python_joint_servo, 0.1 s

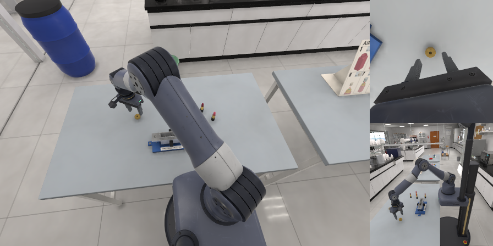R joints -36 62 59 0 59 -115, 528 343 58, 0 0 -100, 47 88 0, 54. Torso joints 575. Base. Head -7 58. Camera 9 147 735, 52 -6 -85, -12 -99 0
arm.servo_j([-0.633, 1.074, 1.035, -0.002, 1.033, -2.016])
arm.gripper.move(0.054)
torso.move(0.575)
base.move(0.000, 0.000, 0.000)
head.move(-0.121, 1.018)

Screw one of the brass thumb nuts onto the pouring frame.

arm.servo_j([-0.636, 1.101, 1.042, -0.002, 1.000, -2.013])
head.move(-0.121, 1.017)
